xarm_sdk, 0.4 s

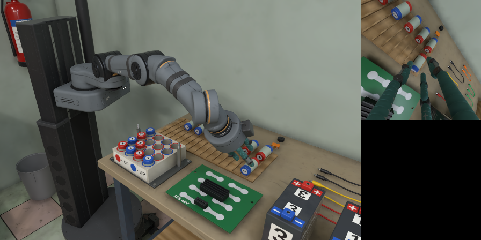R 744 -141 70, 30 57 -76, 25 72 64, 47. Base. Camera 816 -867 563, -33 82 -46, 93 37 0
arm.set_servo_cartesian([743.7, -141.1, 70.1, 139.7, 4.3, 157.0])
arm.set_gripper_position(310)
base.move(0.0, 0.0, 0.0)

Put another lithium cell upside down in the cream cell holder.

arm.set_servo_cartesian([748.7, -141.6, 63.5, 139.1, 5.2, 156.4])
